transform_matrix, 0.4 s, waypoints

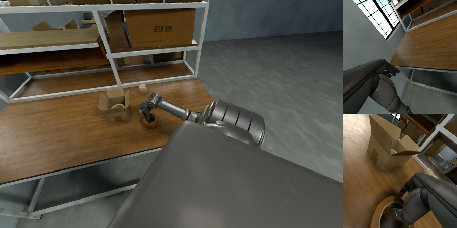R 590 -549 42, 0 -1 -100, 94 -34 0, 19, tips 18 30 148, 18 83 149, 8 51 85, -12 48 75, -26 47 69. L 729 265 268, 0 0 -100, -100 0 0, 114, tips 18 13 147, 25 -124 148, 5 -124 149, -15 -125 145, -33 -123 122. Camera 97 -72 744, 35 -60 -72, -86 -50 0
right matrix: 0.339 0.941 -0.002 0.590 0.941 -0.339 -0.007 -0.549 -0.007 0.001 -1.000 0.042; gripper: 0.019; thumb: 0.018 0.030 0.148; index: 0.018 0.083 0.149; middle: 0.008 0.051 0.085; ring: -0.012 0.048 0.075; little: -0.026 0.047 0.069
left matrix: 0.000 -1.000 -0.002 0.729 -1.000 0.000 0.002 0.265 -0.002 0.002 -1.000 0.268; gripper: 0.114; thumb: 0.018 0.013 0.147; index: 0.025 -0.124 0.148; middle: 0.005 -0.124 0.149; ring: -0.015 -0.125 0.145; little: -0.033 -0.123 0.122

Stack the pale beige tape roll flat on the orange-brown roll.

right matrix: 0.340 0.940 0.040 0.663 0.940 -0.339 -0.025 -0.535 -0.010 0.046 -0.999 0.173; gripper: 0.020; thumb: 0.018 0.029 0.148; middle: 0.008 0.051 0.088; ring: -0.012 0.048 0.078; little: -0.025 0.047 0.070
left matrix: 0.000 -1.000 -0.001 0.729 -1.000 0.000 0.001 0.265 -0.001 0.001 -1.000 0.268
